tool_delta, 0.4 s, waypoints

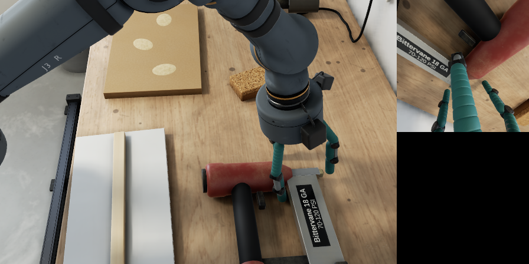R 155 659 471, 19 98 -2, -98 19 5, 103. Camera 683, -3 75 66, 100 4 0

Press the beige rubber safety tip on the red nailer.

R501505443503500500503
